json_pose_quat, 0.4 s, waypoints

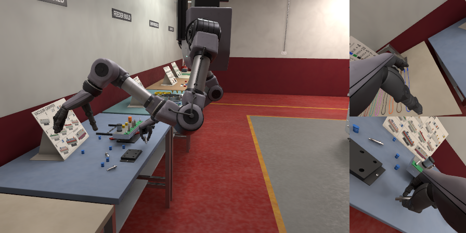R 272 -362 48, -1 -10 -100, 96 -29 1, 0, tips 14 35 124, 21 56 125, 5 45 64, -12 43 56, -28 40 51. L 498 375 336, 0 0 -100, -100 0 0, 96, tips 15 12 123, 26 -105 124, 5 -106 125, -16 -106 122, -40 -102 103. Base. Camera 260 1352 615, -9 -97 -24, -100 9 1
{"right": {"position": [0.272, -0.362, 0.048], "rotation": [0.035, 0.803, 0.594, -0.035], "gripper": 0.000, "thumb": [0.014, 0.035, 0.124], "index": [0.021, 0.056, 0.125], "middle": [0.005, 0.045, 0.064], "ring": [-0.012, 0.043, 0.056], "little": [-0.028, 0.040, 0.051]}, "left": {"position": [0.498, 0.375, 0.336], "rotation": [0.000, -0.707, 0.707, 0.000], "gripper": 0.096, "thumb": [0.015, 0.012, 0.123], "index": [0.026, -0.105, 0.124], "middle": [0.005, -0.106, 0.125], "ring": [-0.016, -0.106, 0.122], "little": [-0.040, -0.102, 0.103]}, "base": [0.000, 0.000, 0.000]}

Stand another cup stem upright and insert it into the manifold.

{"right": {"position": [0.268, -0.378, 0.050], "rotation": [0.171, 0.802, 0.548, -0.166], "thumb": [0.017, 0.045, 0.121], "index": [0.020, 0.048, 0.123], "middle": [0.005, 0.045, 0.063], "ring": [-0.012, 0.043, 0.057]}}
